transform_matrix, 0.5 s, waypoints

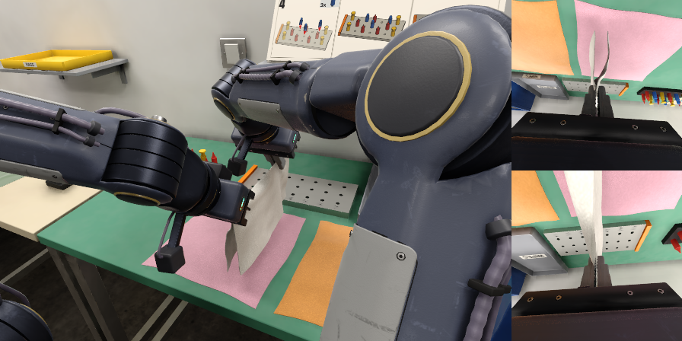R 546 21 143, 57 0 -82, 0 100 0, 2. L 363 21 144, 66 0 -75, 0 100 0, 3. Base. Camera 20 -201 451, 77 40 -49, 43 -90 -7
right matrix: -0.819 -0.004 0.573 0.546 -0.001 1.000 0.005 0.021 -0.573 0.003 -0.819 0.143; gripper: 0.002
left matrix: -0.754 0.000 0.657 0.363 -0.003 1.000 -0.003 0.021 -0.657 -0.004 -0.754 0.144; gripper: 0.003
base: 0.000 0.000 0.000

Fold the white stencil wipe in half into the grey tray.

right matrix: -0.819 -0.004 0.574 0.546 -0.001 1.000 0.005 0.019 -0.574 0.003 -0.819 0.143; gripper: 0.000
left matrix: -0.754 0.000 0.656 0.363 -0.002 1.000 -0.003 0.019 -0.656 -0.004 -0.754 0.144; gripper: 0.000
base: 0.006 -0.114 0.000
